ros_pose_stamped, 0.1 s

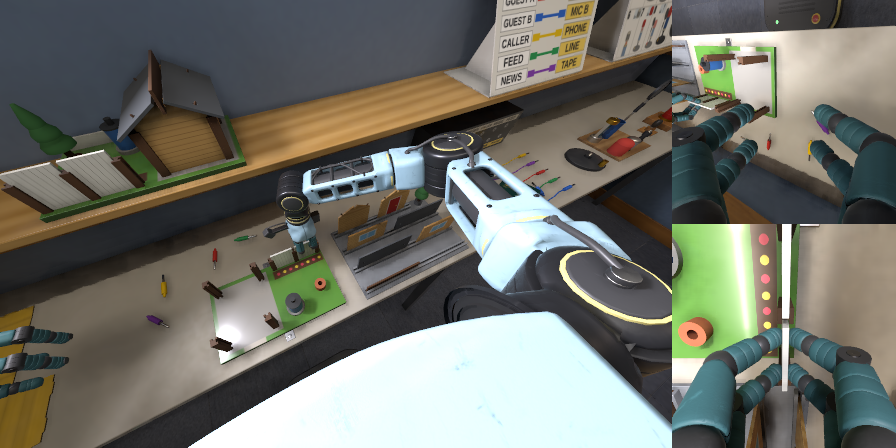R 458 -94 845, 1 1 -100, 100 1 1, 0, tips 19 -7 131, 19 9 131, -19 9 131, -19 -8 131. L 345 365 1002, 0 -50 -87, 0 87 -50, 49, tips 19 33 131, 19 -33 131, -19 -33 131, -19 33 131. Base. Head -26 54. Camera 118 -30 1412, 52 -26 -81, -44 -90 0
right_pose: {position: {x: 0.4576, y: -0.0941, z: 0.8454}, orientation: {x: 0.703, y: 0.711, z: 0.008, w: 0.003}}
right_gripper: {position: 0.0001}
right_thumb: {thumb_x: 0.0187, thumb_y: -0.0069, thumb_z: 0.1311}
right_index: {index_x: 0.0186, index_y: 0.0094, index_z: 0.1309}
right_middle: {middle_x: -0.0186, middle_y: 0.0086, middle_z: 0.1314}
right_ring: {ring_x: -0.0186, ring_y: -0.0077, ring_z: 0.1312}
left_pose: {position: {x: 0.3449, y: 0.3651, z: 1.0019}, orientation: {x: -0.001, y: -0.966, z: 0.259, w: 0.001}}
left_gripper: {position: 0.0495}
left_thumb: {thumb_x: 0.0185, thumb_y: 0.0330, thumb_z: 0.1311}
left_index: {index_x: 0.0186, index_y: -0.0327, index_z: 0.1312}
left_middle: {middle_x: -0.0186, middle_y: -0.0326, middle_z: 0.1310}
left_ring: {ring_x: -0.0186, ring_y: 0.0327, ring_z: 0.1311}
base: {forward: 0.0000, left: 0.0000, turn_left: 0.000}
head: {pan: -0.456, tilt: 0.949}

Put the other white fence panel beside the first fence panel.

right_pose: {position: {x: 0.4581, y: -0.0941, z: 0.8479}, orientation: {x: 0.703, y: 0.711, z: 0.008, w: 0.002}}
right_gripper: {position: 0.0056}
right_thumb: {thumb_x: 0.0187, thumb_y: -0.0109, thumb_z: 0.1311}
right_index: {index_x: 0.0186, index_y: 0.0124, index_z: 0.1309}
right_middle: {middle_x: -0.0186, middle_y: 0.0126, middle_z: 0.1314}
right_ring: {ring_x: -0.0186, ring_y: -0.0117, ring_z: 0.1312}
left_pose: {position: {x: 0.3449, y: 0.3650, z: 1.0020}, orientation: {x: -0.001, y: -0.966, z: 0.259, w: 0.001}}
left_gripper: {position: 0.0499}
left_thumb: {thumb_x: 0.0184, thumb_y: 0.0327, thumb_z: 0.1311}
left_index: {index_x: 0.0186, index_y: -0.0326, index_z: 0.1312}
left_ring: {ring_x: -0.0186, ring_y: 0.0329, ring_z: 0.1312}
base: {forward: 0.0000, left: 0.0001, turn_left: 0.000}
